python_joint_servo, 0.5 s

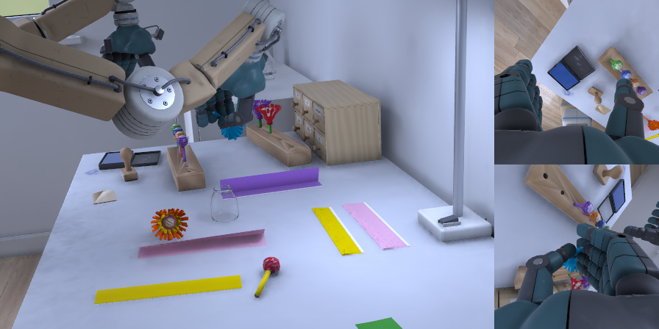R joints 51 37 64 70 -101 -76, 678 -274 134, 14 59 -79, 2 80 60, 0, tips 0 -14 180, 43 10 183, 14 10 183, -14 10 183, -43 10 183. L joints 80 -3 42 12 -113 116, 678 -5 161, 0 0 -100, 0 -100 0, 156, tips 0 97 180, 43 -93 183, 14 -93 183, -14 -93 183, -43 -93 183. Torso joints 397. Camera -381 -1169 428, 75 59 -29, 60 -80 -8
right.servo_j([0.886, 0.638, 1.114, 1.216, -1.761, -1.319])
right.gripper.move(0.000)
right.move_thumb(0.000, -0.014, 0.180)
right.move_index(0.043, 0.010, 0.183)
right.move_middle(0.014, 0.010, 0.183)
right.move_ring(-0.014, 0.010, 0.183)
right.move_little(-0.043, 0.010, 0.183)
left.servo_j([1.397, -0.053, 0.736, 0.216, -1.968, 2.027])
left.gripper.move(0.156)
left.move_thumb(0.000, 0.097, 0.180)
left.move_index(0.043, -0.093, 0.183)
left.move_middle(0.014, -0.093, 0.183)
left.move_ring(-0.014, -0.093, 0.183)
left.move_little(-0.043, -0.093, 0.183)
torso.move(0.397)

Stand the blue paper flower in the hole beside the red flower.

right.servo_j([0.897, 0.625, 1.049, 1.149, -1.799, -1.856])
right.move_thumb(0.000, -0.010, 0.178)
right.move_index(0.043, 0.009, 0.182)
right.move_middle(0.014, 0.007, 0.182)
right.move_ring(-0.014, 0.007, 0.182)
right.move_little(-0.043, 0.009, 0.182)
